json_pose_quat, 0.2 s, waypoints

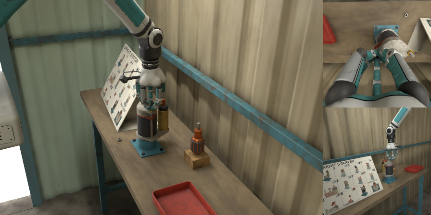R 619 157 208, 0 0 -100, 86 51 0, 8, tips 0 -11 146, 11 -4 146, 8 9 147, -8 10 147, -11 -4 147. Camera 132 -825 757, 42 78 -45, 88 -47 0
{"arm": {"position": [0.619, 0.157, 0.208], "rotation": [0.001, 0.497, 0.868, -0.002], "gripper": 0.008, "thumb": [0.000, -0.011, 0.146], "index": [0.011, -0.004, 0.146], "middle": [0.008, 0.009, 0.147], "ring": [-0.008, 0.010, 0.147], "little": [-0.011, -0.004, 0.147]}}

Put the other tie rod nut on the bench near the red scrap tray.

{"arm": {"position": [0.619, 0.156, 0.209], "rotation": [0.001, 0.289, 0.957, -0.003], "gripper": 0.000, "thumb": [0.000, 0.001, 0.138], "index": [-0.008, 0.002, 0.133], "middle": [-0.005, -0.007, 0.133], "ring": [0.006, -0.006, 0.134], "little": [0.007, 0.005, 0.134]}}
